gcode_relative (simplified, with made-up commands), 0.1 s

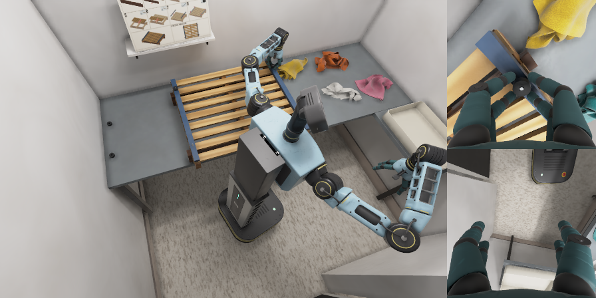R 362 -349 315, 0 0 -100, 0 100 0, 112, tips 19 -66 131, 19 66 131, -19 66 131, -19 -66 131. L 484 582 155, 0 0 -100, 62 -78 0, 18, tips 18 17 131, 19 -17 131, -19 -17 131, -19 17 131. Base. Camera -455 -266 1245, 26 39 -88, 85 -53 2

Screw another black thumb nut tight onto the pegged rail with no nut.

T2 G91 G1 X-0.2 Y0.6 Z0.3 A-0.1 B-0.1 C11.7 S8.4
